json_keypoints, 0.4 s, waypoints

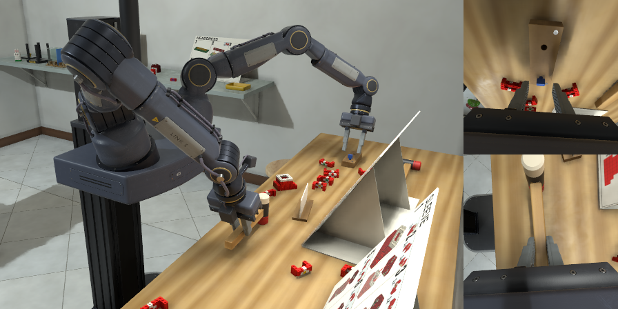R 412 -156 45, 0 42 -91, 100 1 1, 19. L 508 490 57, 0 -42 -91, 100 -1 0, 40. Base. Camera 812 -949 575, -44 82 -36, 88 48 1
{"right": {"points": [412.1, -206.2, 154.1, 393.0, -155.8, 45.2, 431.9, -155.3, 45.5]}, "left": {"points": [508.4, 541.1, 165.9, 538.1, 490.2, 57.1, 477.7, 490.6, 57.1]}, "base": [0.0, 0.0, 0.000]}

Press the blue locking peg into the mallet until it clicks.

{"right": {"points": [412.5, -206.0, 153.9, 402.1, -156.2, 44.7, 423.5, -156.0, 44.9]}, "left": {"points": [508.4, 541.6, 146.4, 538.6, 491.3, 37.4, 478.1, 491.4, 37.4]}, "base": [0.2, 0.4, -0.001]}
